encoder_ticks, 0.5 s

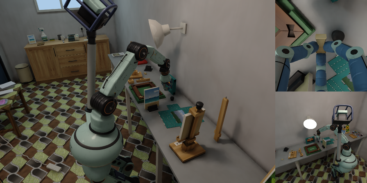R joints -29 34 83 -8 43 105, 529 297 908, 18 8 -98, 31 -95 -2, 9, tips 0 -13 146, 11 6 146, -11 6 146. Torso joints 232. Base. Camera -102 -914 1655, 25 83 -49, 95 -31 -4
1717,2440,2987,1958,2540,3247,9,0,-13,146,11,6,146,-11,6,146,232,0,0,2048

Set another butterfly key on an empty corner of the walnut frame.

1650,2529,2869,1965,2704,3347,0,0,-5,142,-1,0,140,1,0,140,232,0,0,2048
